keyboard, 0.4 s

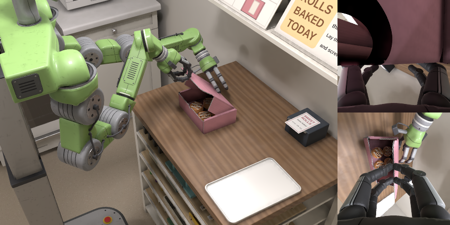R 37 886 1276, 58 76 28, 69 -64 33, 0, tips 18 -8 146, 18 5 146, -18 5 146, -18 -8 146. L 196 1019 1351, 48 62 -62, 14 64 76, 73, tips 18 45 147, 18 -44 147, -18 -45 147, -18 44 146. Base. Camera 1973, -2 65 76, 100 3 0

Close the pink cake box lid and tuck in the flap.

R> a11 f33 s6 L> a1 i1 l1
